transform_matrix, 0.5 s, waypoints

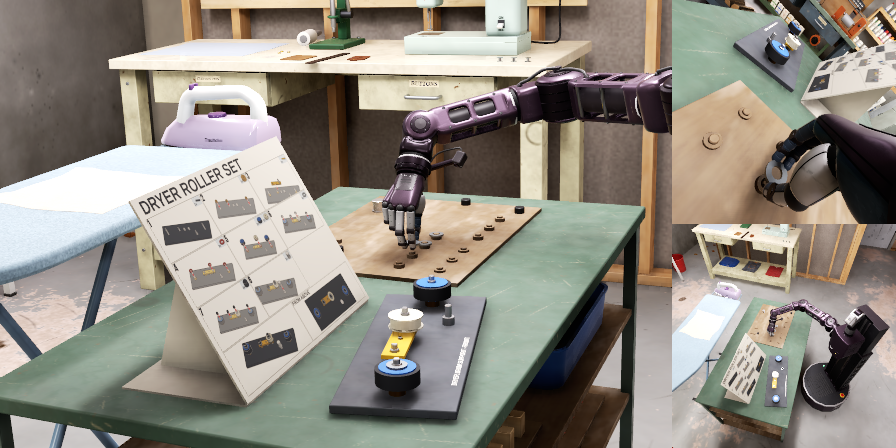R 458 -431 42, 0 0 -100, 59 81 0, 21, tips 12 20 104, 20 54 106, 5 54 105, -8 34 53, -18 33 48. Base. Camera 984 1396 609, -20 -94 -27, -97 22 -5
matrix: -0.808 0.590 -0.002 0.458 0.590 0.808 0.001 -0.431 0.002 0.000 -1.000 0.042; gripper: 0.021; thumb: 0.012 0.020 0.104; index: 0.020 0.054 0.106; middle: 0.005 0.054 0.105; ring: -0.008 0.034 0.053; little: -0.018 0.033 0.048
base: 0.000 0.000 0.000

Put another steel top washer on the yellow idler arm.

matrix: -0.601 0.799 -0.003 0.493 0.799 0.601 0.002 -0.331 0.004 -0.002 -1.000 0.077; gripper: 0.006; thumb: 0.013 0.025 0.104; index: 0.020 0.050 0.105; middle: 0.005 0.053 0.105; ring: -0.008 0.034 0.051; little: -0.018 0.033 0.047
